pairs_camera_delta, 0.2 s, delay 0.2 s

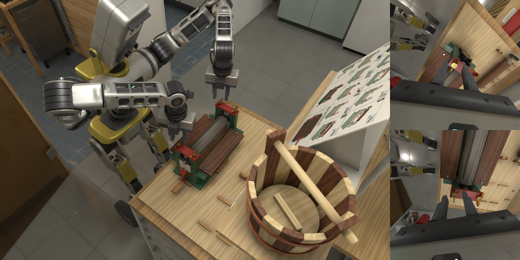R -54 27 991, 2 62 79, 97 18 -17, 34. L 98 -129 1113, 2 62 79, 97 18 -17, 34. Base. Camera 1932, -2 -62 -79

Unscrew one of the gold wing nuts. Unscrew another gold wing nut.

R: position x=-2 y=+8 z=+6 rotation rx=+0.0 ry=-0.1 rz=-0.1 | L: position x=-1 y=+8 z=+5 rotation rx=+0.1 ry=+0.2 rz=+0.4 | base forward=+0 left=+0 turn_left=+0.0
